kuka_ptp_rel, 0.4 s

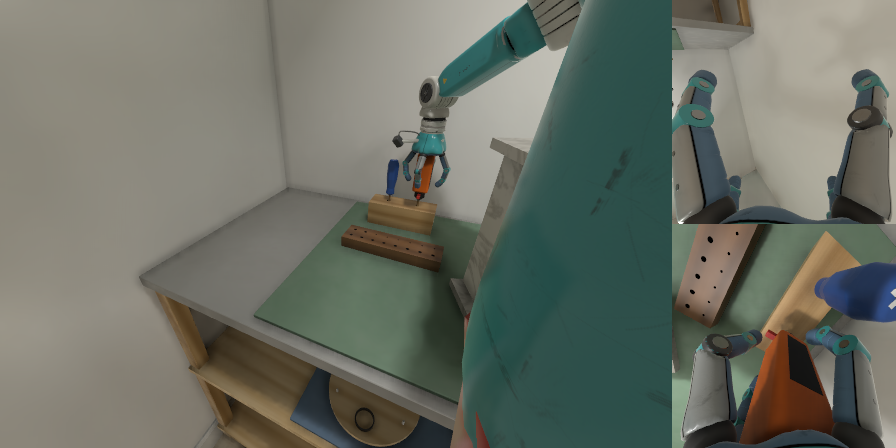R joints 37 88 -73 50 -62 62 -125, 315 -757 160, 0 0 -100, -1 -100 0, 66, tips 0 -40 123, 40 0 123, 0 40 123, -40 0 123. L joints 7 83 -56 107 51 42 -41, 400 352 232, 74 -67 -2, 49 57 -66, 126, tips 0 86 115, 86 0 115, 0 -86 115, -86 0 115. Torso joints 623. Base. Head -55 30. Camera 128 -74 403, 50 -71 -50, -82 -58 0

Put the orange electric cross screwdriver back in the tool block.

R: PTP_REL {A1 1.77, A2 3.98, A3 0.67, A4 3.63, A5 -0.79, A6 2.56, A7 1.48}
R: GRIP(65.8)
L: PTP_REL {A1 -0.03, A2 0.02, A3 -0.02, A4 -0.03, A5 -0.03, A6 0.09, A7 0.03}
